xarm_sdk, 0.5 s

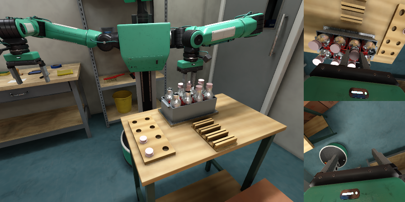R 440 -536 257, 0 0 -100, 0 -100 0, 110. L 476 180 191, 0 0 -100, 25 -97 0, 30. Base. Camera 1114 -59 466, -88 8 -48, 11 99 -4
right.set_servo_cartesian([440.1, -536.1, 257.1, -179.9, 0.1, -0.1])
right.set_gripper_position(850)
left.set_servo_cartesian([476.5, 180.4, 191.4, -180.0, -0.1, 14.3])
left.set_gripper_position(235)
base.move(0.0, 0.0, 0.0)

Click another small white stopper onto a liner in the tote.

right.set_servo_cartesian([439.3, -536.2, 257.5, -180.0, 0.1, -0.1])
left.set_servo_cartesian([476.6, 179.6, 156.4, -180.0, -0.2, 14.3])
left.set_gripper_position(2)
base.move(-0.1, 0.0, 0.0)
